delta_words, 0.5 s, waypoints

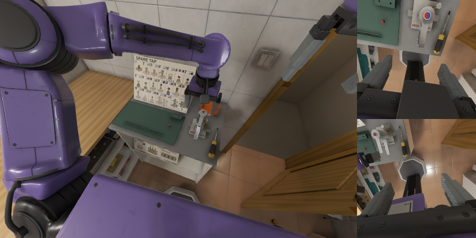R 267 138 194, 0 100 0, 94 0 -34, 94. L 86 359 313, 0 100 0, 93 0 -36, 94. Base. Head 14 54. Camera 654, 0 81 58, 100 0 0

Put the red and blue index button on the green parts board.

R right 2 away 2 L right 2 tipaway 0 B525499450 E499500
